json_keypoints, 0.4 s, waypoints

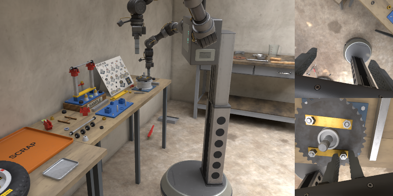R 356 -627 125, 0 0 -100, -15 -99 0, 20. L 448 374 540, 0 0 -100, 0 -100 0, 110. Base. Camera 434 1746 785, -3 -94 -35, -100 3 0
{"right": {"points": [355.4, -627.3, 245.5, 358.8, -607.3, 125.5, 352.7, -647.1, 125.5]}, "left": {"points": [448.4, 373.5, 660.4, 448.4, 308.6, 540.3, 448.3, 438.6, 540.4]}, "base": [0.0, 0.0, 0.000]}

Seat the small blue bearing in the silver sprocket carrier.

{"right": {"points": [369.5, -574.7, 277.1, 374.7, -543.3, 157.2, 365.2, -605.9, 157.1]}, "left": {"points": [448.3, 373.9, 660.3, 448.2, 308.9, 540.4, 448.1, 438.9, 540.3]}, "base": [0.0, 0.0, 0.001]}
